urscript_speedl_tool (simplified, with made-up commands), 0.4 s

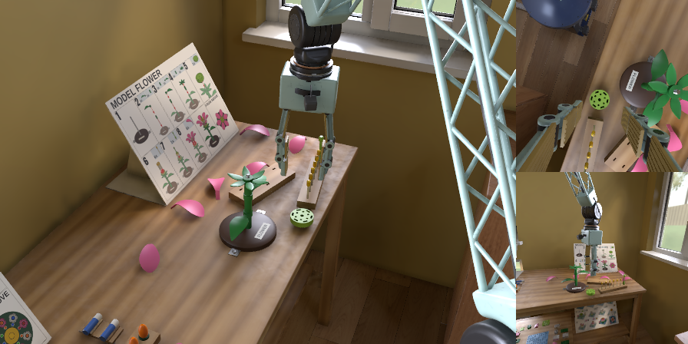R 114 770 1145, -1 100 -1, -98 -1 18, 74. Base. Camera 943, 1 57 82, 100 -1 0

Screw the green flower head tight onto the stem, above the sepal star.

speedl(in_tool([-0.006, -0.011, 0.153, -0.01, -0.01, -0.06]), a=5)
rq_move(148)
set_base([0.000, 0.000, 0.000])
